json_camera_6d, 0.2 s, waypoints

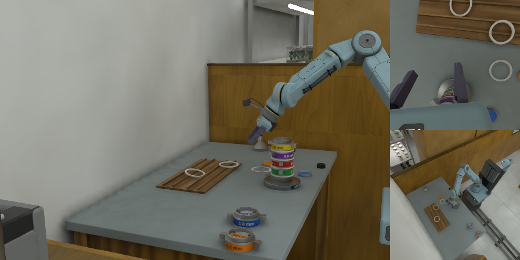R 206 23 1591, -60 77 24, 11 -22 97, 72. Base. Camera 505, -2 -98 -19
{"arm": {"position": [0.206, 0.023, 1.591], "rotation": [-0.794, -0.605, -0.051, 0.105, -0.220, 0.970], "gripper": 0.072}, "base": [0.000, 0.000, 0.000]}

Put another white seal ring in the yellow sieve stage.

{"arm": {"position": [0.160, 0.043, 1.602], "rotation": [-0.800, -0.597, -0.061, 0.097, -0.228, 0.969], "gripper": 0.072}, "base": [0.000, 0.000, 0.000]}
